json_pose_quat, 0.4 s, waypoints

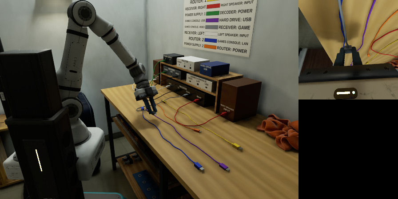R 177 -375 68, -46 -35 -82, 61 -79 0, 19. Base. Camera -763 -423 491, 93 6 -36, 5 -100 -3
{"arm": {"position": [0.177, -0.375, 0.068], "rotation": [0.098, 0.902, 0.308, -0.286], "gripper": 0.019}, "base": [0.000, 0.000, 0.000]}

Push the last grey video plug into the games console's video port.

{"arm": {"position": [0.262, -0.420, 0.102], "rotation": [0.162, 0.806, 0.506, -0.259], "gripper": 0.000}}
